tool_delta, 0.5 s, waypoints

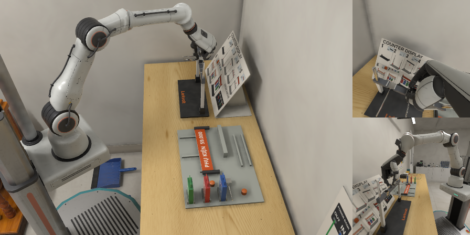R 92 906 1404, -16 96 23, 98 17 -3, 5, tips 19 50 176, 23 90 177, 9 64 89, -14 61 79, -31 59 72. Base. Camera 1168, -2 68 73, 100 3 0

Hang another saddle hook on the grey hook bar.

R499499504493500499495t503516495i502484495m500500500r500500500l501500501 B500500500
